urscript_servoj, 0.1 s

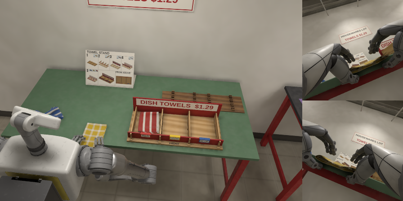R joints 19 36 -85 90 -93 -74 139, 465 -53 9, 85 35 -40, 43 0 91, 52, tips 13 17 134, 24 85 135, 6 86 135, -11 90 132. L joints 14 34 -77 90 -98 -67 139, 466 46 9, 84 -36 -40, -43 1 -90, 51, tips 13 -16 134, 25 -82 135, 6 -85 135, -12 -87 132. Torso joints 763. Base. Camera -453 -502 1363, 71 6 -70, 10 -99 1
servoj([0.3330, 0.6220, -1.4832, 1.5716, -1.6165, -1.2861, 2.4221]) # right
rq_move(126) # right
set_thumb([0.013, 0.017, 0.134]) # right
set_index([0.024, 0.085, 0.135]) # right
set_middle([0.006, 0.086, 0.135]) # right
set_ring([-0.011, 0.090, 0.132]) # right
servoj([0.2420, 0.5999, -1.3418, 1.5676, -1.7166, -1.1612, 2.4343]) # left
rq_move(130) # left
set_thumb([0.013, -0.016, 0.134]) # left
set_index([0.025, -0.082, 0.135]) # left
set_middle([0.006, -0.085, 0.135]) # left
set_ring([-0.012, -0.087, 0.132]) # left
set_torso([0.763])
set_base([0.000, 0.000, 0.0000])

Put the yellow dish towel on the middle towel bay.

servoj([0.3317, 0.6216, -1.4831, 1.5761, -1.6166, -1.2862, 2.4179]) # right
rq_move(143) # right
set_thumb([0.014, 0.020, 0.134]) # right
set_index([0.024, 0.080, 0.135]) # right
set_middle([0.006, 0.081, 0.135]) # right
set_ring([-0.011, 0.085, 0.132]) # right
servoj([0.2400, 0.6019, -1.3421, 1.5720, -1.7175, -1.1620, 2.4318]) # left
rq_move(147) # left
set_thumb([0.014, -0.019, 0.134]) # left
set_index([0.025, -0.078, 0.135]) # left
set_middle([0.006, -0.080, 0.135]) # left
set_ring([-0.012, -0.082, 0.132]) # left
set_base([0.000, 0.000, 0.0001])
